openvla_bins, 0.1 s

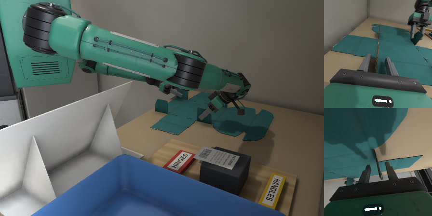R 186 30 1174, -55 59 59, -50 32 -80, 44. L 113 -77 1450, 82 48 -33, -51 33 -79, 44. Base. Camera 511, 0 -93 -38

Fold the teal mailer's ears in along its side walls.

128 128 128 128 128 128 12 128 128 128 128 128 128 11 128 128 128
